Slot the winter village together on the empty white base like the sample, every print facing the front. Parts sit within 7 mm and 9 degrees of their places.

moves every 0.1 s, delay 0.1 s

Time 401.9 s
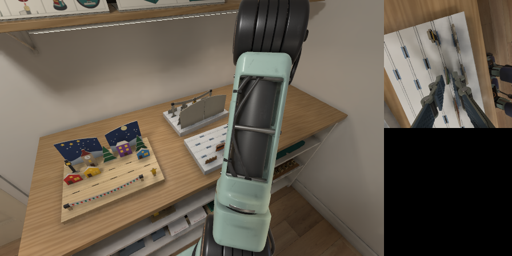C542 R550644389500600500546500411018e527521323 E473543

R500488500e495496495
R500480499
R498475500
R491478498
R481485495
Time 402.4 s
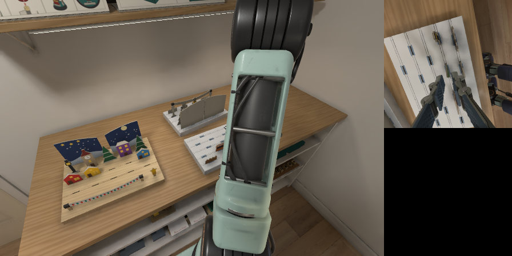C542 R550635389500600500546500411018e525519319 E473543

R469492491
R461497489
R453499487
R448499485
R446499484
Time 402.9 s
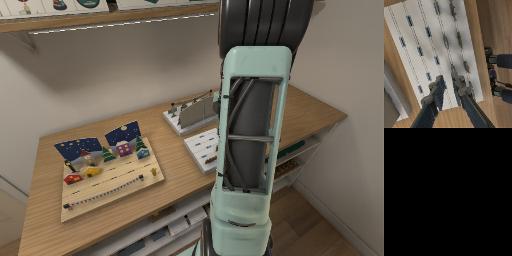C542 R526632382501600500546500411018e517513310 E473543

R447500485
R446500485
R445499485
R446499485500501501500
R447499485
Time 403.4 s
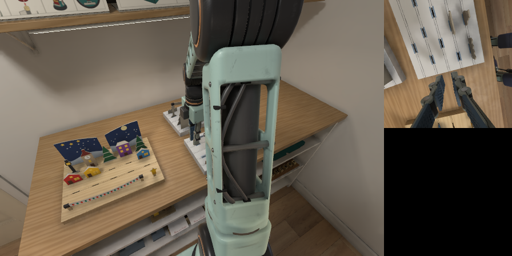C542 R500631375501600500546500411018e511511304 E473543

R446499485
R447499486
R446499485
R446499485
R445500485
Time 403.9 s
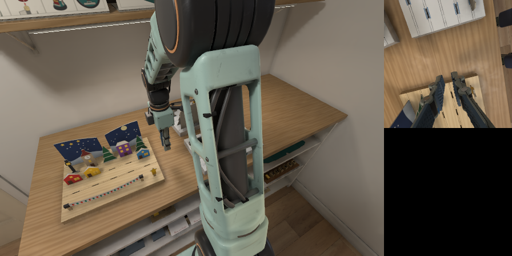C542 R471631367500600500545500411018e504511302 E473543

R446500485
R446499485
R446499485
R445499485e474508502
R446500485
